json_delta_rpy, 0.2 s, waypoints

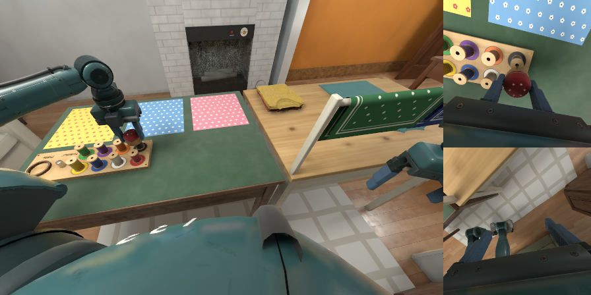R 369 -326 917, 0 0 -100, 0 -100 0, 110. L 394 404 875, 0 0 -100, 42 -91 0, 50. Base. Head 15 48. Camera 105 20 1242, 65 17 -74, 26 -97 0

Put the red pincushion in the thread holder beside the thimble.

{"left": {"position": {"x": -20.5, "y": 38.0, "z": 0.0}, "rotation": {"roll": 0.1, "pitch": 0.1, "yaw": 0.1}, "grip": 0.40}}
